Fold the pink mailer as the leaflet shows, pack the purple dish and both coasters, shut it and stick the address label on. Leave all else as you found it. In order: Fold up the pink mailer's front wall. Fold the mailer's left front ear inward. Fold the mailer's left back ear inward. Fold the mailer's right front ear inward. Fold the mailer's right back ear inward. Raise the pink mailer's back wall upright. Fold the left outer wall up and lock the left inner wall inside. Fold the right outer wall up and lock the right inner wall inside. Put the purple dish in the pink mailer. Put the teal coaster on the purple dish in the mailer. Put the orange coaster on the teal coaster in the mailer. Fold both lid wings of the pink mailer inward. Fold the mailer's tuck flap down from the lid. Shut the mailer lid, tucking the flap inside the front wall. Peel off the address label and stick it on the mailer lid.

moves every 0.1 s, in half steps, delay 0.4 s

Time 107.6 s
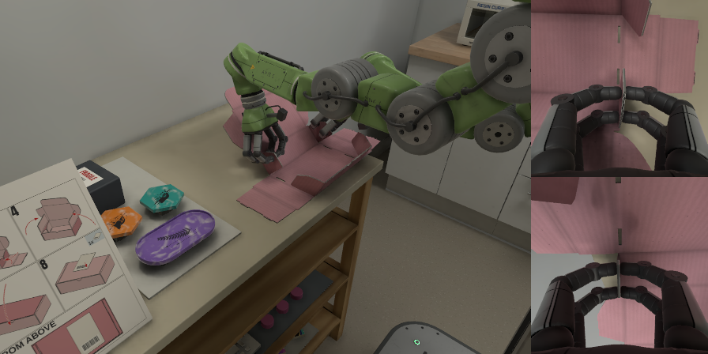C534 R541639513459584535434500425000t519493630i518507630m482506631r482492630e632604455 L504639472526594477434500425000t518511627i518495626m482494627r482509628e537572427

Rt500498500m500502500
Rt500498500i500502500m500502500r500498500
Rt500497500i500503500m500502500r500497500
Rt500491500i500510500m500510499r500491499
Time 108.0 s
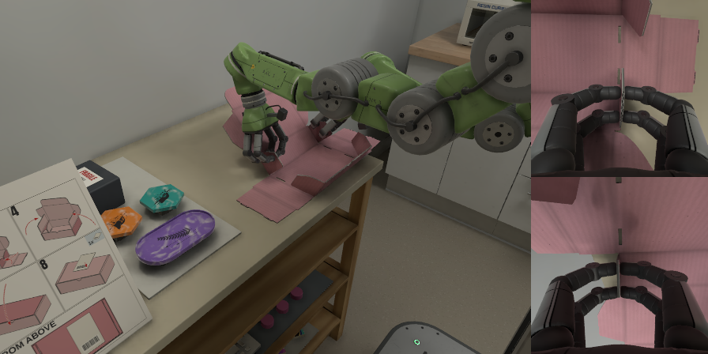C534 R541639513459584535434500425000t519492630i518506630m482506631r482492631e632604455 L504639472526594477434500425000t519510628i518495627m482494628r482510628e537571427

Rt500487500i500514500m500514499r500487499
Rt500486501i500516501m500516500r500485500
Rt500492501
Ri500506500
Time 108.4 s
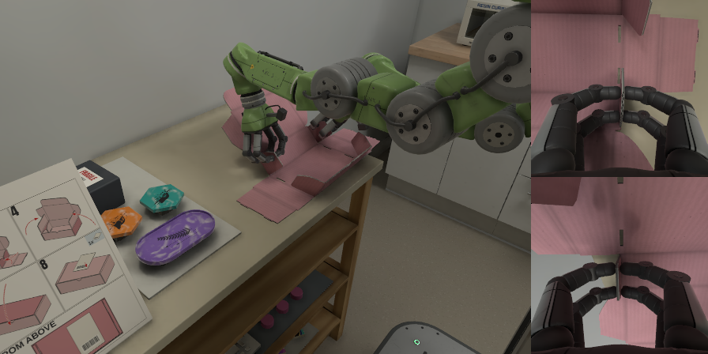C534 R541639513459584536434500425004t519489630i518509630m482509631r482490631e633605455 L504639472526594477434500425000t519510628i518495627m482495628r482510629e537571427

Rt500499500r500498500
hold
Lt500489492m500523479r500473478
R511490494494500495500m500500499 L504500496507500507500
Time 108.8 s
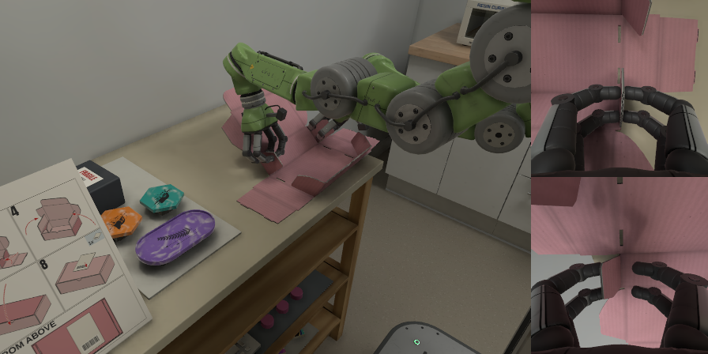C534 R541639513459584536434500425035t519474631i518525631m482525631r482475630e633605455 L504639472526594477434500424000t519510628i518495627m482495628r482510629e536571427

R528474488484500482500 L510500493516500518500
R539466482476500473500 L514500488521500525500
R540468480475498471500 L515502487522500526500
R538478483475498471500 L515502487524500527500
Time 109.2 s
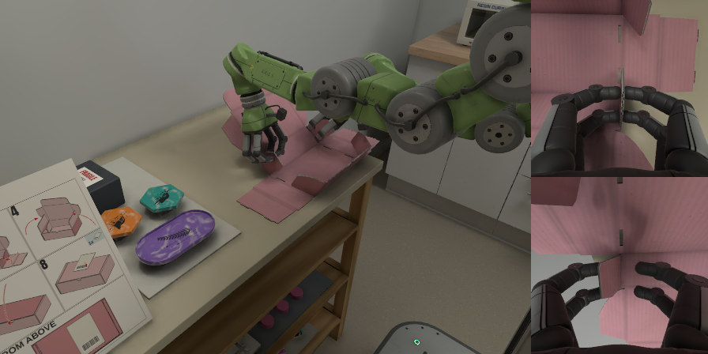C534 R541639513460584535434500425038t519473631i518527630m482527631r482473631e633605455 L504639472526594477434500424000t519510627i518495627m482495628r482510629e536571427

R535488483473500470500 L515504487524500527500
R533492485475500468500 L514504488522500526500
R532494483475500468500 L514506488522500526500
R524496486479500475500 L514508488524500527500
